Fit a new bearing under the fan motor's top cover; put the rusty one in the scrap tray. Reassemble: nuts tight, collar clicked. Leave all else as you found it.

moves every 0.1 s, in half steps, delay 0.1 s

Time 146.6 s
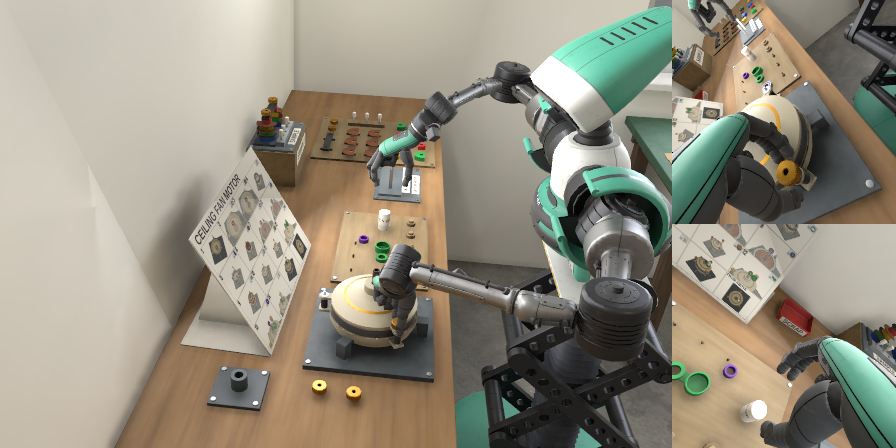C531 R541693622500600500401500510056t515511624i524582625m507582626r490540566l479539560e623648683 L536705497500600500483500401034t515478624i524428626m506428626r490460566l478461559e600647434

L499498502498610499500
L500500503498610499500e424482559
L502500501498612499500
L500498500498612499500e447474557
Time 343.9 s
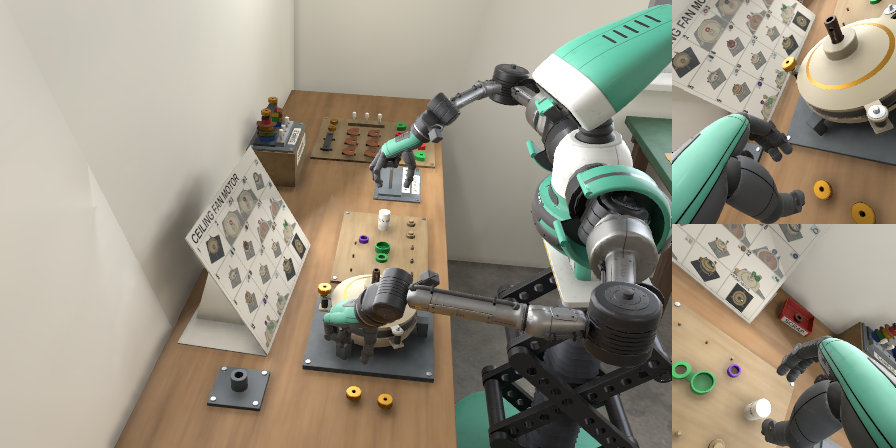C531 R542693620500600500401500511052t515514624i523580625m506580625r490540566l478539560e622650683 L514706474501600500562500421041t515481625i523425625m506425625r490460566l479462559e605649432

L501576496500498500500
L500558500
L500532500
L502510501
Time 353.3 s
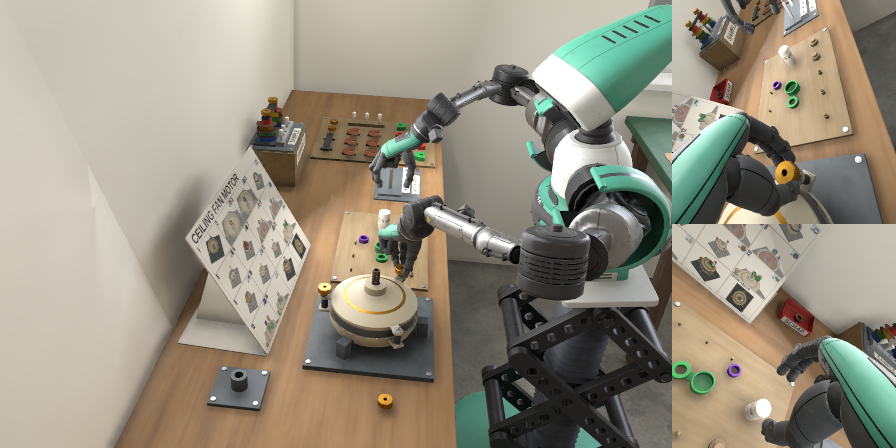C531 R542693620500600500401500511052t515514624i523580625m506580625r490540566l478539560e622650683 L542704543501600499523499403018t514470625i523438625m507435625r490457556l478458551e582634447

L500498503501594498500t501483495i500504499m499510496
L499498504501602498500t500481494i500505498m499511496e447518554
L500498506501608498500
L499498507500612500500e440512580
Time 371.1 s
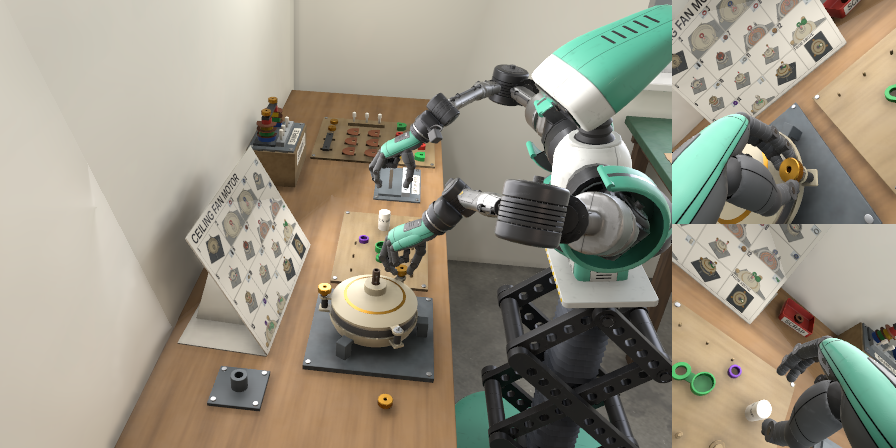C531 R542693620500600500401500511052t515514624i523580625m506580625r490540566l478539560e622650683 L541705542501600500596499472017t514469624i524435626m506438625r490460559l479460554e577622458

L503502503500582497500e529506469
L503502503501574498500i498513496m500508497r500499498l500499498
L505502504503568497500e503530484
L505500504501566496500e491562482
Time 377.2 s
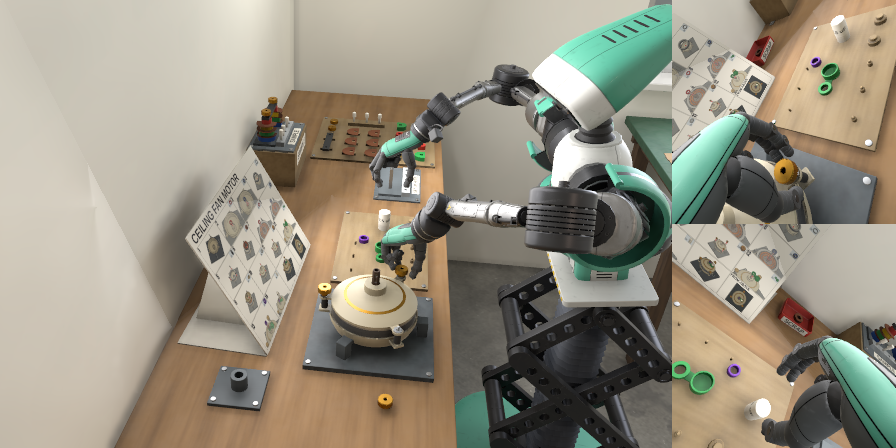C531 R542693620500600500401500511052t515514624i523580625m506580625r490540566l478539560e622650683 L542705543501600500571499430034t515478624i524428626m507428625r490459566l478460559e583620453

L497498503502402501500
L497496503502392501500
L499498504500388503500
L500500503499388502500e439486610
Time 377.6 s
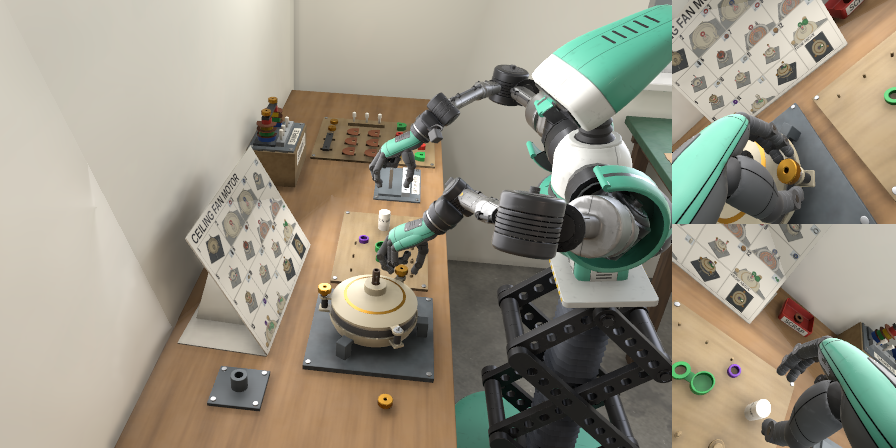C531 R542693620500600500401500511052t515514624i523580625m506580625r490540566l478539560e622650683 L542705543501600501600499494034t515478624i524428626m507428625r490459566l478460559e574625459

L499500502499388502500
L500500500500388500500e464490605
L500500500498388499500
L500498500498388499500e478510576
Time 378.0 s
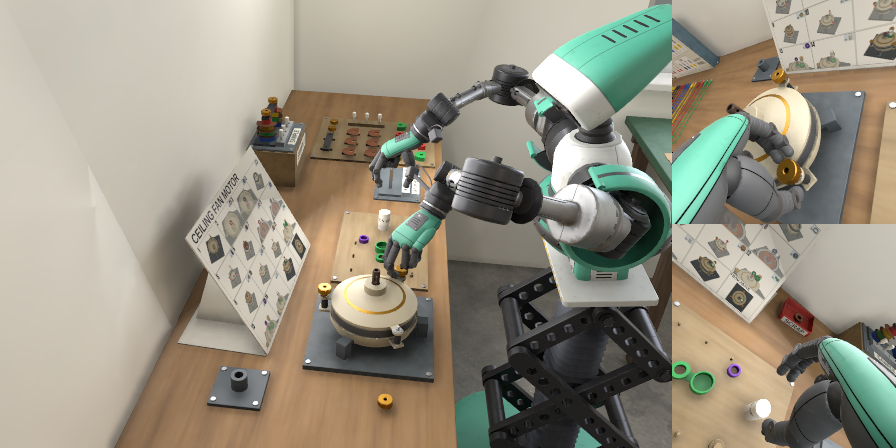C531 R542693620500600500401500511052t515514624i523580625m506580625r490540566l478539560e622650683 L541705543499600501572500570034t515478624i524428626m507428625r490459566l478460559e563623481

L502502501498390499500e491492570
L503502500498402499500e511454580
L504500498498416499500e547402602
L503498497500426500500e565398615
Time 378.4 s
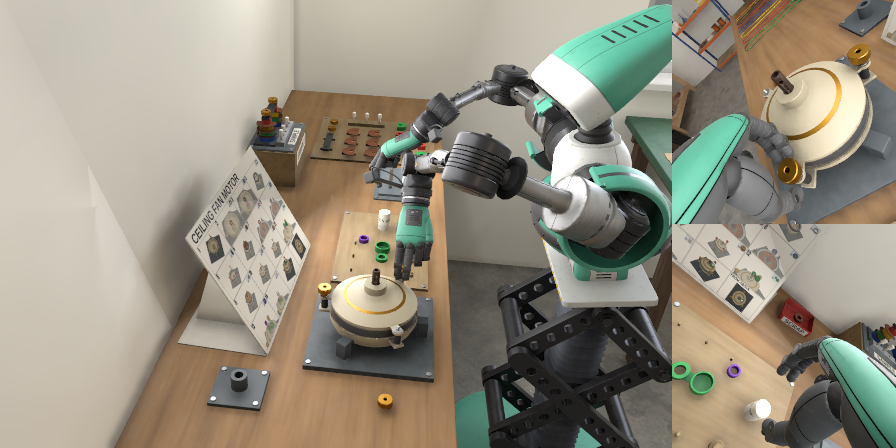C531 R542693620500600500401500511052t515514624i523580625m506580625r490540566l478539560e622650683 L542706543500600500504500600034t515478624i524428626m507428625r490459566l478460559e562620497

L497494500500450503500e549440578
L496496502502480501500
L498500499501496498500
hold
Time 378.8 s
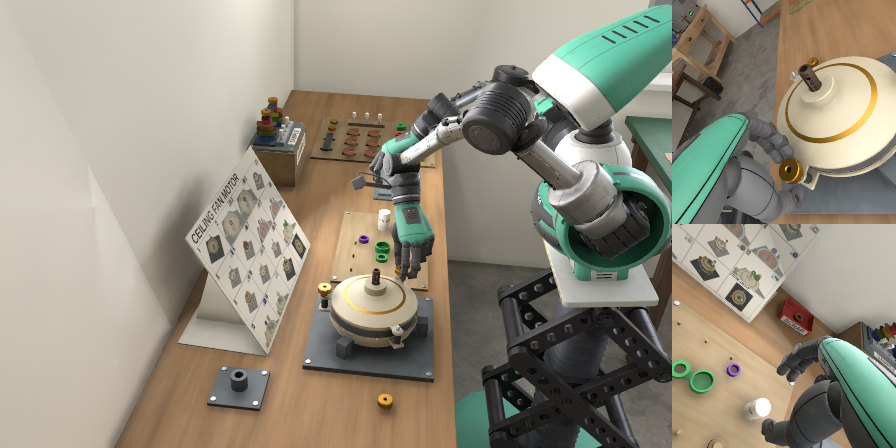C531 R542693621500600500401500511052t515514624i523580625m506580625r490540566l478539560e622650683 L542705544499600500474500597034t515478624i524428626m507428625r490459566l478460559e571606513

hold
hold
L501500498500502500500t500496500i500506500m500504500
Lm500505500
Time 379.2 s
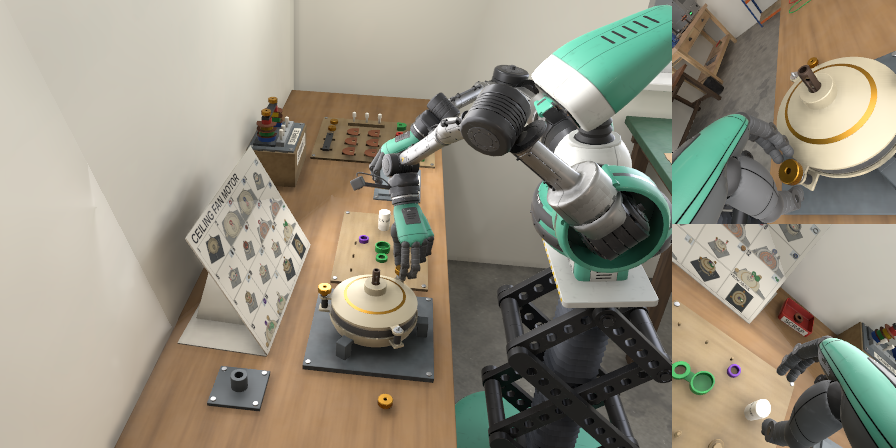C531 R542693620500600500401500511052t515514624i523580625m506580625r490540566l478539560e622650683 L542705543499600500474500597034t515478624i524429626m507429625r490459566l478460559e571607513

L501500498500502500500t499496500i500506500m500505500
L500500500500504500500t499496500i500507500m500505500
L500498500500506500500t500496500i500506500m500505500e497502495
L502498501500514500500t500501500i500501499m500505500e492506485
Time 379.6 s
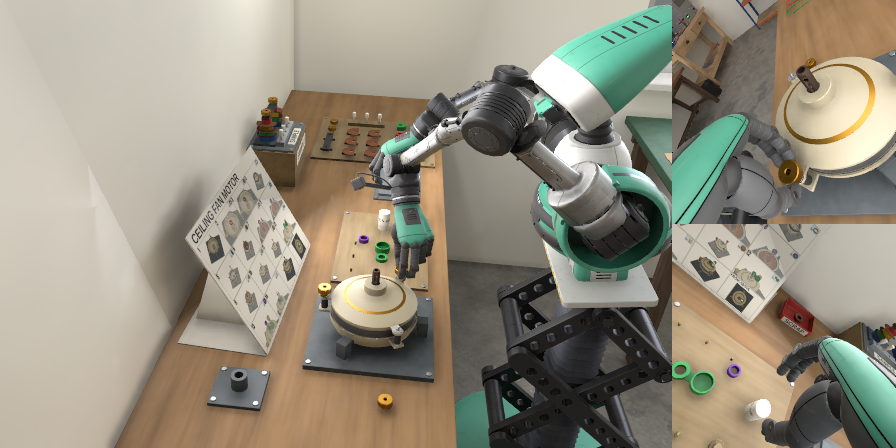C531 R542693620500600500401500511052t515514624i523580625m506580625r490540566l478539560e622650683 L541705543499600500477500597023t515473624i524436626m507435625r490459566l478460559e571606512

L503500500500552497500t500497499i499505498m500501499e480518455
L503502500500594497500t500489497i499508498m499504498r500500498l501500498e469536422
L500500500500612500500t501481495i498511497m499506497r500500497e481524416
L499498502502616501500t501481494i498512496m499507497l501500497
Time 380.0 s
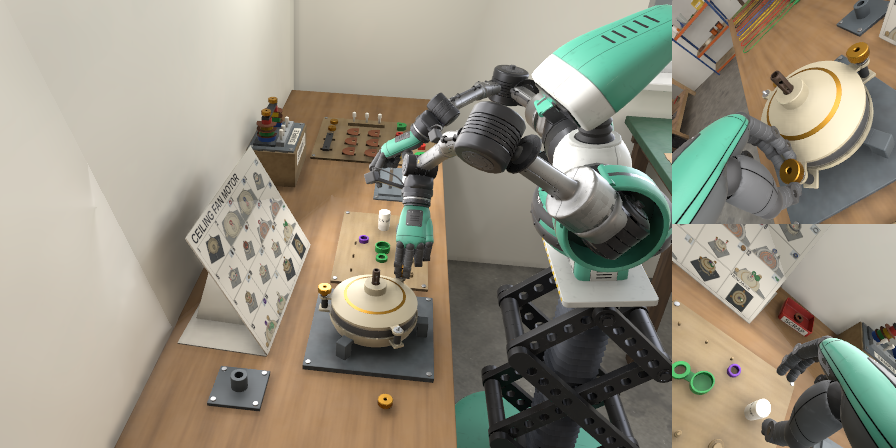C531 R542693620500600500401500511052t515514624i523580625m506580625r490540566l478539560e622650683 L542705543501600500524500597019t515472624i524436626m506438624r490459565l479460558e567610503

L500498500500616500500t502482495i498513496r500500497
L502498501500616500500l501500498e529478422
L502498501501616498500r499500497l500500498e526506394
L503498503501616498500l500500498e517564352
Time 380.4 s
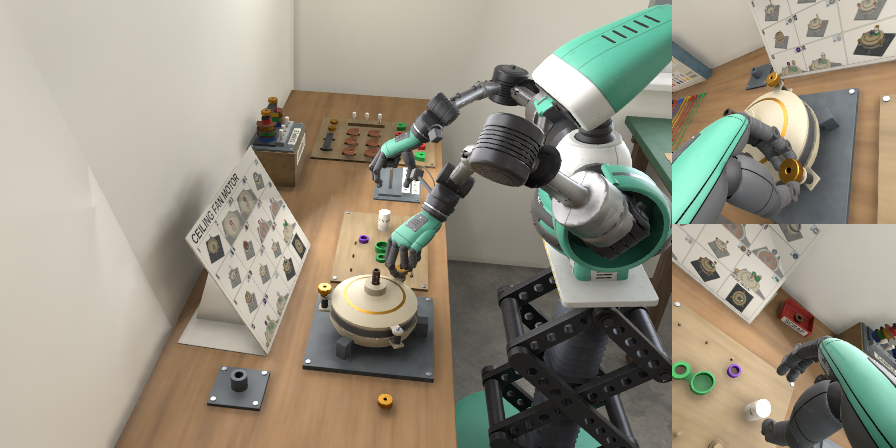C531 R542693620500600500401500511052t515514624i523580625m506580625r490540566l478539560e622650683 L542705542500600500590500544018t514470624i525436626m505438624r491459561l479460556e570609487

L503500503501616498500t503484495m500507497r500500497l500500498e525602336
L502500501501614498500
L503500503501604498500i497514495r500499497l500499498
L505500504500592497500
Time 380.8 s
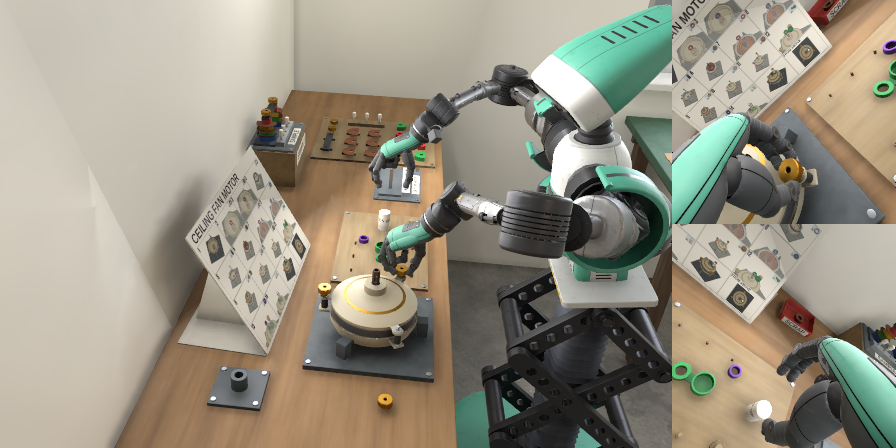C531 R542693620500600500401500511052t515514624i523580625m506580625r490540566l478539560e622650683 L541705542500600500592499462018t514470624i525436626m505438624r490460558l479460553e576623457

L504500501500584497500
L504500501501576498500t504484495i498514496r500499499l500499499
L504500501503568497500e505532481
L505500504503566497500e494560482
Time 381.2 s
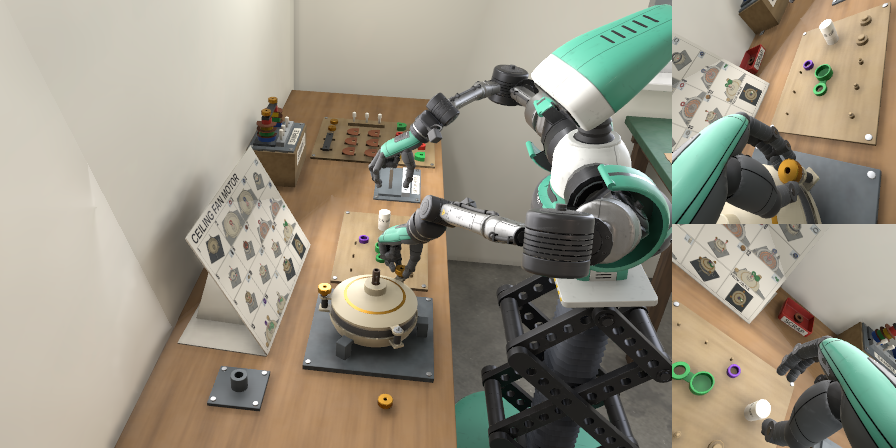C531 R542693620500600500401500511052t515514624i523580625m506580625r490540566l478539560e622650683 L541705542499600499554500416018t513471624i524437626m505438624r490458556l478459552e583627449

L505500504501572496500e482572490
L506498502500578497500e476574503
L506498502500584497500e467570517
L506500502500598494500
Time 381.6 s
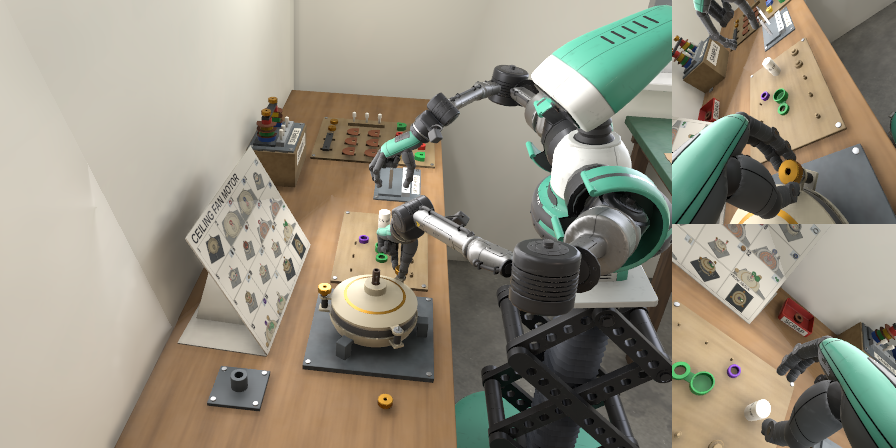C531 R542694620500600500401500511052t515514624i523580625m506580625r490540566l478539560e622650683 L540705542498600499503499400018t514471624i524437626m505439624r490458556l478458551e580640447

L506500502500610494500
L505498504500616497500e436514579
L503498503500616497500
L503498503498616496500e446502593
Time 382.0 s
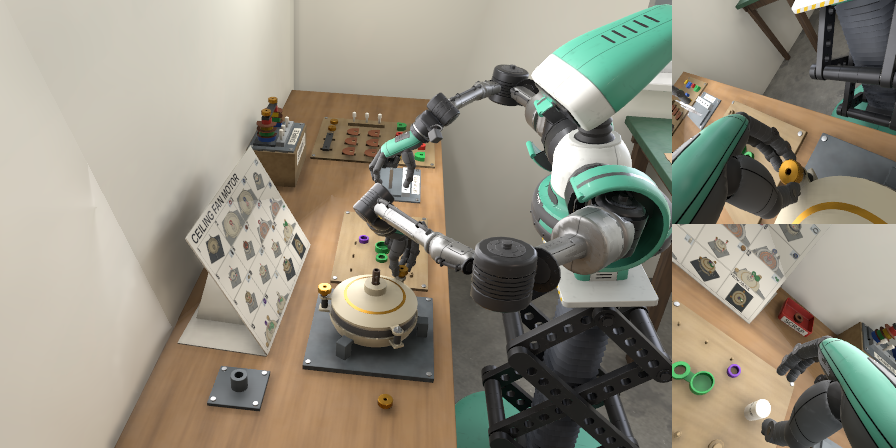C531 R542693620500600500401500511052t515514624i523580625m506580625r490540566l478539560e622650683 L541705543499600500430499429018t515472624i524437626m505440624r490458556l478458551e569648459

L503498503498616499500t503484496i499511497m501503499r499499499e453486596
L503498503498616499500t502486497i499510497m501502500
L502498501498616499500t501484495i498512496m500503499e474488580
L502498501497616500500t501482495m500504498e484466572
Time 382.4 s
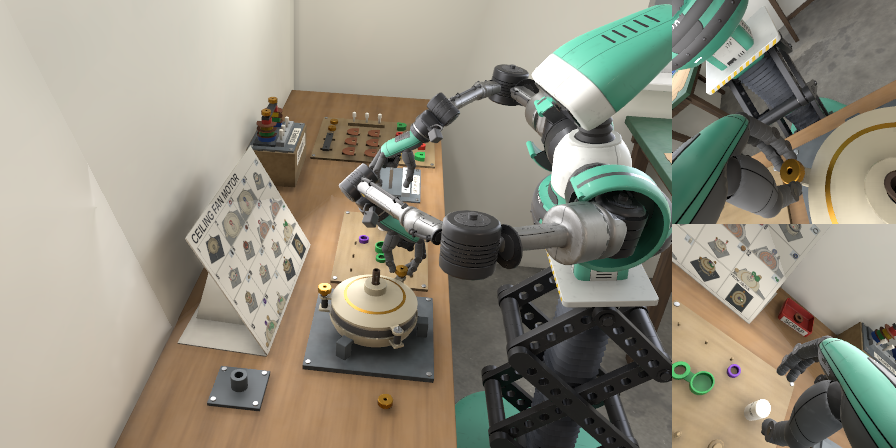C531 R542693620500600500401500511052t515514624i523580625m506580625r490540566l478539560e622650683 L541706543500600501400500508018t516472624i524437626m506439624r490457556l478458551e559647478

L502498501497616500500t501482494i497514495m500505497e493442565
L500498500497616500500m500505498e499440554
L500498500497608500500e505446538
L498498499500568500500
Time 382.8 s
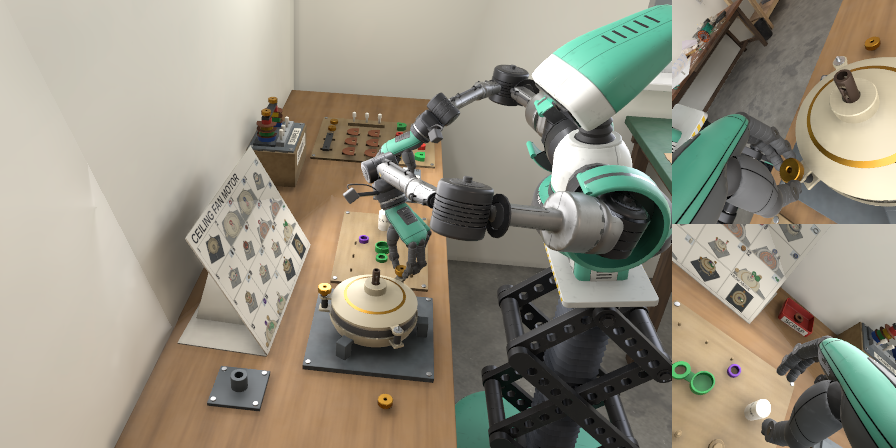C531 R542693620500600500401500511052t515514624i523580625m506580625r490540566l478539560e622650683 L542706543500600500441500580018t516470624i524436626m506439624r489457556l478458551e557638491

L497498500500524500500
hold
hold
L499498502500490503500t501488497i499511497m500505498
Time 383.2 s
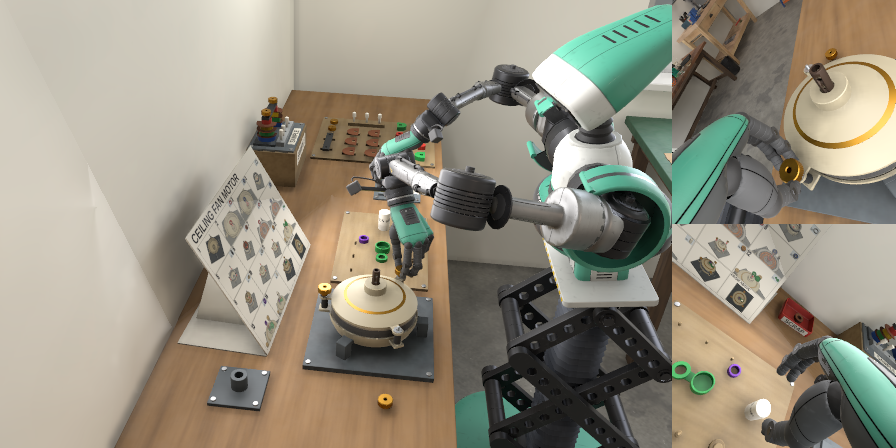C531 R542693620500600500401500511052t515514624i523580625m506580625r490540566l478539560e622650683 L542706543501600500458500591018t515470624i524436626m506439625r489457556l478458551e557634493

L499498502502478501500t500496499i500504499m500502499
L499498502502462501500t500501500i500499500m500499500e501498496
L499498502502444501500t501501500i499498500m500499500
L497500500502418501500t501502500i499498500m500499500
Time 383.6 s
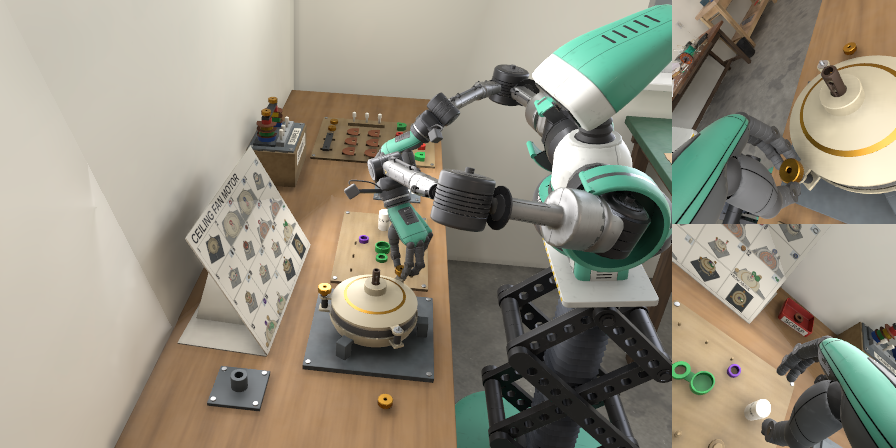C531 R542693620500600500401500511052t515514624i523580625m506580625r490540566l478539560e622650683 L542705543500600500441500581021t514472624i524435626m506437625r489457556l478458551e557635493

L498500499502396501500t501502500i499498500m500498500e502514463
L500500497500384500500t501505500i499494500m500495500r500501501l500501501
L500500497500382500500t500505500i500494499m500493500r500501502l500500503e515506432
L500502497502382501500t500503500i500496499m500495500r500500505l500501504
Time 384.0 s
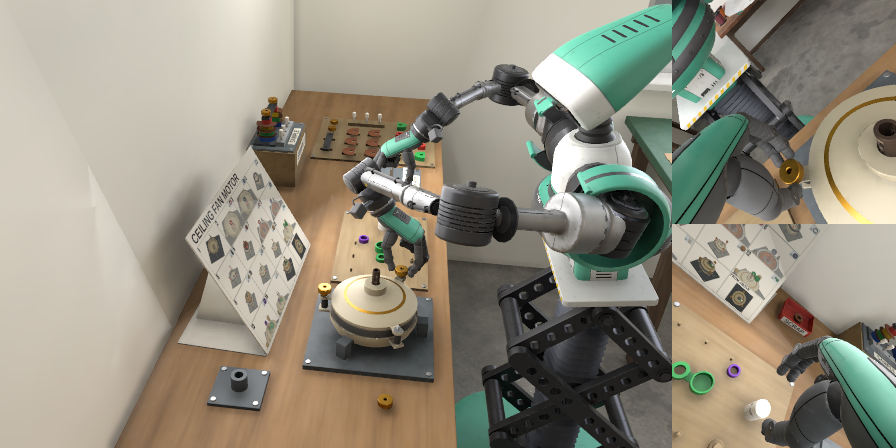C531 R542693621500600500401500511052t515514624i523580625m506580625r490540566l478539560e622650683 L541705543500600499401500516029t515476624i523430626m506433625r490458556l478459552e558637486

L501500498502382501500i501500499r500501504e535496409
L504498498502382501500r500501507l501502504
L504498498502382501500i500501500e553490406
L503500497502382501500l501501503
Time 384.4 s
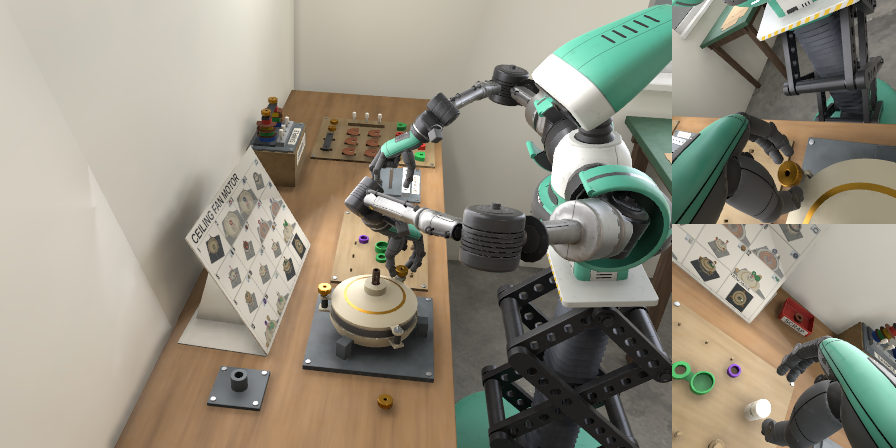C531 R542693620500600500401500511052t515514624i523580625m506580625r490540566l478539560e622650683 L541705543500600499424499435034t515478624i524428625m506429625r490459563l478461557e565637468

L503500500502384501500r500500502e564478423
L503498500502394501500l501500502
L504498501500406503500e547452469
L504500501500418503500
